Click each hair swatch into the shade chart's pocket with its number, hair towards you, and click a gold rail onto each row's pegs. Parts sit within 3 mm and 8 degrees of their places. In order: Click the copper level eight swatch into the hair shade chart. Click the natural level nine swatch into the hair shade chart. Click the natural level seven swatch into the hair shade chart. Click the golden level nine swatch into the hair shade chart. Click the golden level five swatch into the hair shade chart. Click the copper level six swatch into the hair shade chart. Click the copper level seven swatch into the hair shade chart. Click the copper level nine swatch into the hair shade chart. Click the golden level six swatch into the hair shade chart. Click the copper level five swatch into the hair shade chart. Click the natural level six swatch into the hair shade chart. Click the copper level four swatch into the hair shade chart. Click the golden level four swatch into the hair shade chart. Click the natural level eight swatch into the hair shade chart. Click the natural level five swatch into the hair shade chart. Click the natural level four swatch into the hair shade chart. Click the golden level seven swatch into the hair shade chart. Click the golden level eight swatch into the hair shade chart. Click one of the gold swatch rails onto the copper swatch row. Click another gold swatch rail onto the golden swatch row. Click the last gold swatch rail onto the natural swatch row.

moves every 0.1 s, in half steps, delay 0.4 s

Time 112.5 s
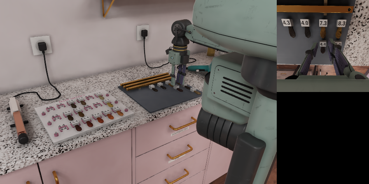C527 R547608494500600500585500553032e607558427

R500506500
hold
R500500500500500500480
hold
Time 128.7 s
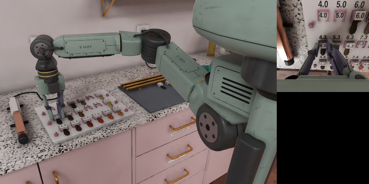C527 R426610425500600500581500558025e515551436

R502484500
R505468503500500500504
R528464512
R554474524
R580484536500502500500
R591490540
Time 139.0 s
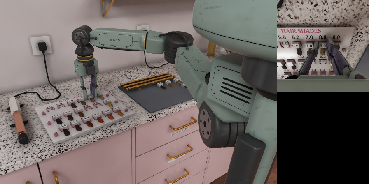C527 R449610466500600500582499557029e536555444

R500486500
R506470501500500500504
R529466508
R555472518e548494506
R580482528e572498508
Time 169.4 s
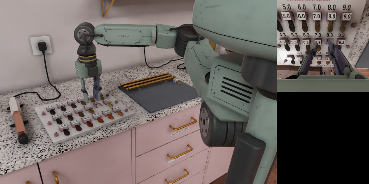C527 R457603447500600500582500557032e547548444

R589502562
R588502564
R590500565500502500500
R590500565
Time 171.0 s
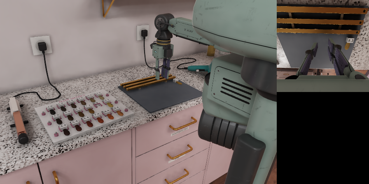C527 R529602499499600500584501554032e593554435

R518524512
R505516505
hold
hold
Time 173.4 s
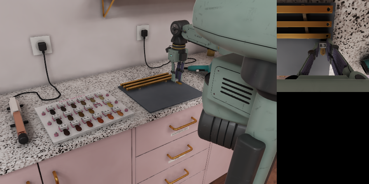C527 R550611513501600500585500552021e595559436

R417484441
R412494436
R410498435
R408500435500498500500
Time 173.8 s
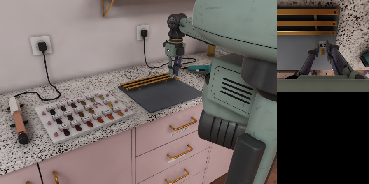C527 R544603509501600500585499552021e594555435

R406500432
R410500435498498502500
R408500435498498502500
R410500435
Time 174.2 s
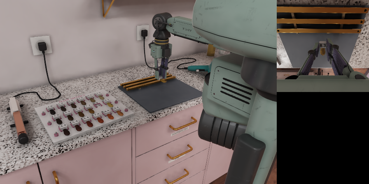C527 R525601495501600501585499553021e592552435

R410500435500498500500e451498518
R408500435
R408500435
R410500435
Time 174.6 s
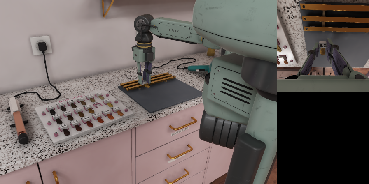C527 R505602482501600500584499554021e585550438

R408500433500498502500
R410502435
R410504435500498500500
R422508444500498500500
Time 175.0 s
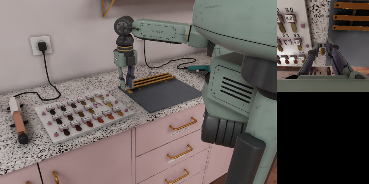C527 R486602468501600500584499555021e573549441

R436512455
R461518473500498502500
R481522486
R495516495
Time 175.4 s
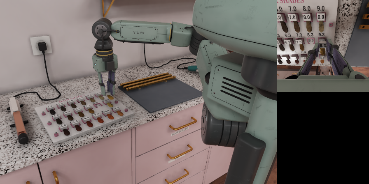C527 R467602454501600500583499556021e558548443

hold
hold
hold
R502510500
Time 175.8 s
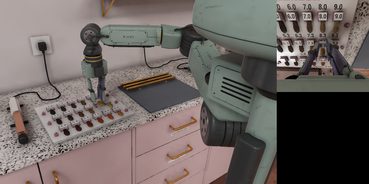C527 R460605449501600500582499557021e550549444

R502520500
R502522502
R500520502
R500520500
R500522500
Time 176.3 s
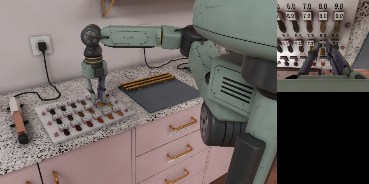C527 R460607449500600500582500557021e550549444

R500524500
hold
R500512502
R500502502498498500508
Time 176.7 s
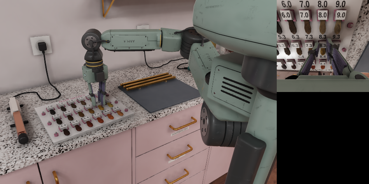C527 R460610449500600500582500557021e550551445

R500498500
hold
R500496500500500500500
R500494502500500500510
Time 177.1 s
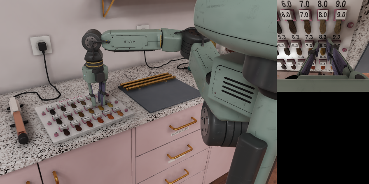C527 R460611449500600500582500557021e550551445

R500492502500500500506
hold
hold
hold
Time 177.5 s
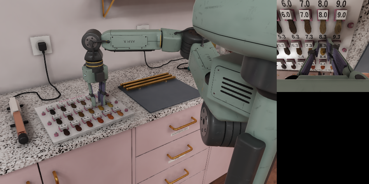C527 R460610449500600500582500557022e550551445

hold
R502486500
R505470503500502500492
R520466519500516500500
R541474538500530500500
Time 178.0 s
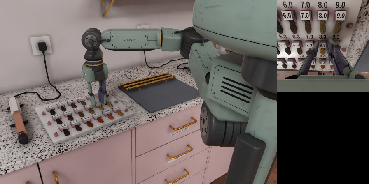C527 R460609449500600500582500557028e550551444

R561486556500542500500
R570492564500550500500e561498495
R575496568500554498500
R577500570500554498500
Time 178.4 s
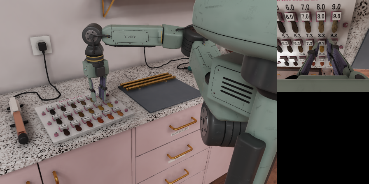C527 R462605451500600500584500554020e552548444

R575500570500554500500
R575502570500554500500
R575500568500554498500
R577500570500554498500
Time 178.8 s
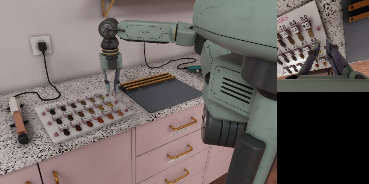C527 R476603464500600500598500522020e564547443

R577500570500554498500
R575502570500554500500
R575502570500554500500
R573506567502554498500
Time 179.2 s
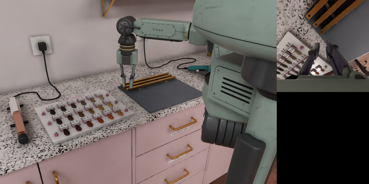C527 R492603478500600500598500483020e574546440

R563510559502554498500
R551516548500552498500
R530520529500544500500
R515522514502534498500
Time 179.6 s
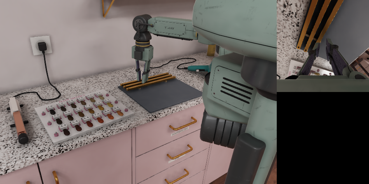C527 R508603493500600499584500446020e580546439

R505514503502518498500
hold
hold
hold
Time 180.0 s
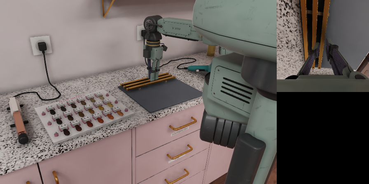C527 R519606503500600499559499419020e581547438

R498506500
R500512500500500502500
R500514500
R500512500
R500508500
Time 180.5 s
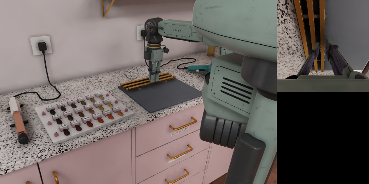C527 R519608503501600500552500415020e582547438

R500504500
hold
R500500500500500500480
hold
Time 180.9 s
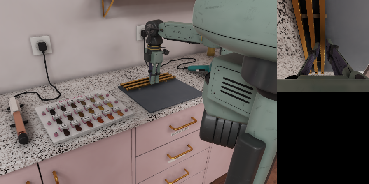C527 R519610503500600500552500415020e582549438

hold
hold
hold
hold
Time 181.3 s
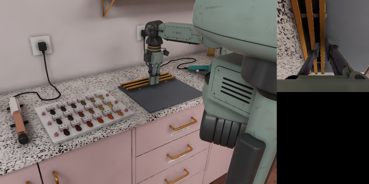C527 R519611503500600500552500415020e582549439

hold
hold
R498484500
R497468495
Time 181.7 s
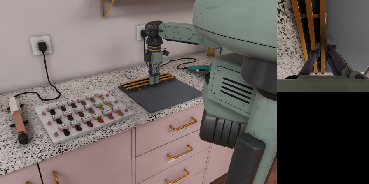C527 R519611503500600500552500415013e582549439

R486460479500498500500
R472462459
R456472437
R445484423e504484493
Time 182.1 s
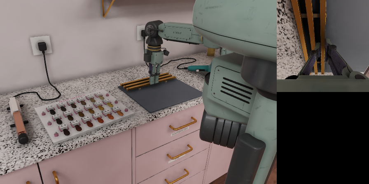C527 R519610503500600500552500415012e582549438

R441496415498498500500e502504500
R441500415e496516507
R443500416498498500500e492510507
R441500413
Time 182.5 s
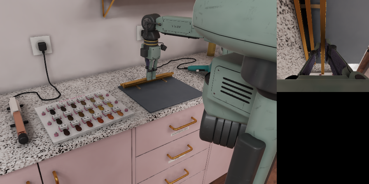C527 R515603497500600500553500415012e583543436

R441500415500498502500
R439500415
R441500415498498500500e469506512
R439498413498498500500e461520518
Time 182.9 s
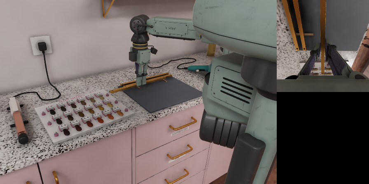C527 R503602480500600500554500416012e582544437

R442500418e458512515
R443500416500498500500e453496510
R441500415
R439500413
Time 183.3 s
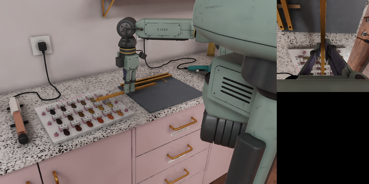C527 R489602460500600500555500416012e577543438

R441502415498498500500
R444502418
R450508430
R459512442500498502500
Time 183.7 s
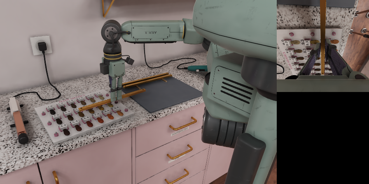C527 R478602444500600500556500417012e567543441

R475518464
R489520483
R497514495
Re499510504
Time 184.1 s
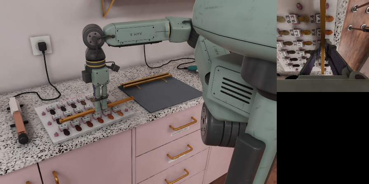C527 R465602425501600500557500418012e553540441

hold
hold
R500502500
R500506500
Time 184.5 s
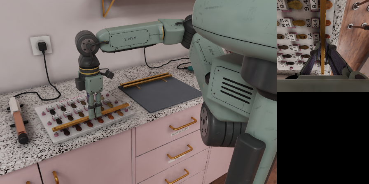C527 R461606420500600500557500418012e549541441

R500508500
R500508500
R500508500
R500510500
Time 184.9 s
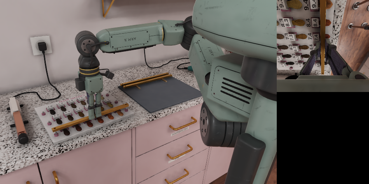C527 R461606420500600500557500418012e549542441

hold
R500506500
hold
hold
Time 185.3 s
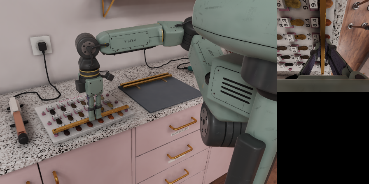C527 R461608420500600500557500418012e549542442

hold
R500506500
R500514500
R500520500
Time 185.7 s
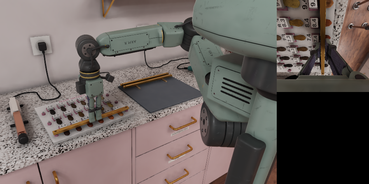C527 R461609420500600500557500418012e549543442

R500524500
R500526500
hold
R500512500
R500502500498500498509
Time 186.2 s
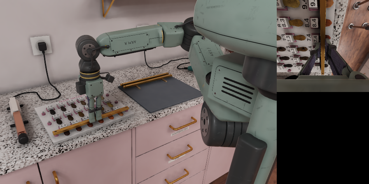C527 R461610420499600500557500418012e549543442

R500500500
hold
R498496500
R498496500500500500510
R500494500502500500505
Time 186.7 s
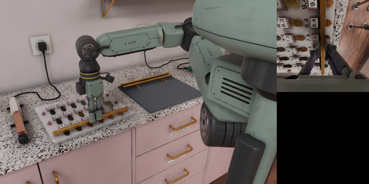C527 R461610420500600500557499418013e549543442

hold
R500492500500500500500
R500486500
R500488500
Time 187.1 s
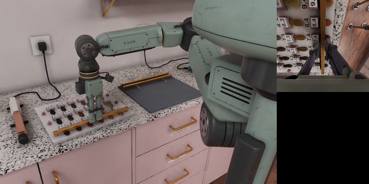C527 R461609420500600500557499418020e548543442

hold
hold
hold
R502486502
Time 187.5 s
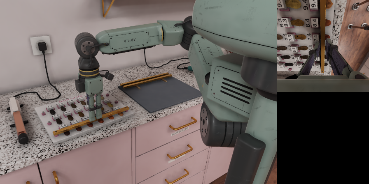C527 R461607420500600500558500418018e549542441

R505472507500500500503
R518476529500500500503
R533490554500500500503
R543498575
R551498585500502500500e561518503
R554500590
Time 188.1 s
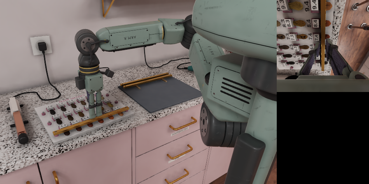C527 R462604421500600500557500418018e549540441

R554502592500502500500
R552502589
R556500590
R556500590502502500500
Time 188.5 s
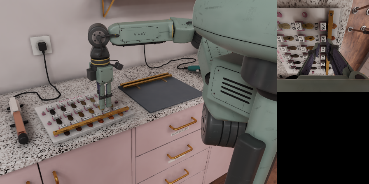C527 R470602435500600500557500418021e560542441

R554500590
R553502587500502498500
R554500592500502498500
R554500592
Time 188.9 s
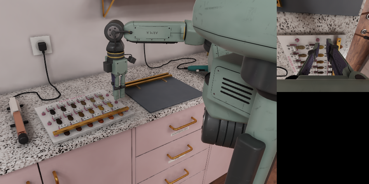C527 R482603453500600499556500417021e571545441

R552500589502502500500e512518503
R554502590
R554502590
R554502590502502500500
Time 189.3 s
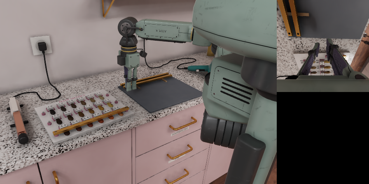C527 R493603472500600499555499417021e577547440

R552504589
R544510577502502498500
R534516559
R521522535
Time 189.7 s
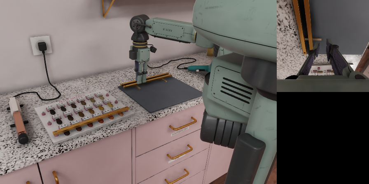C527 R505603491500600499554499416021e578551440

R509522516502502500500
R501514504
hold
hold
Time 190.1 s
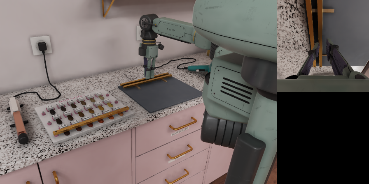C527 R514605507500600499553499415021e575553442

R500506500
R500512502
R500514500
R498510500
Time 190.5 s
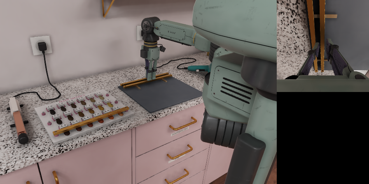C527 R516608509500600500553500415021e576555442

R500506500
R500504500
hold
hold
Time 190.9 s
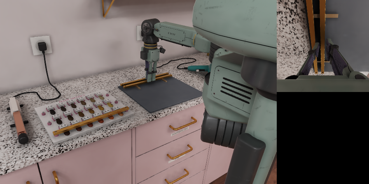C527 R516610509500600500552500415021e576556442

R500500500500500500479
hold
hold
hold
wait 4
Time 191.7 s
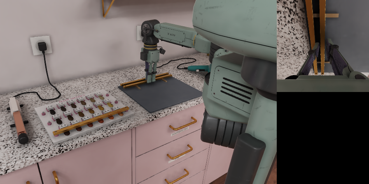C527 R516611509500600500552500415021e576556442

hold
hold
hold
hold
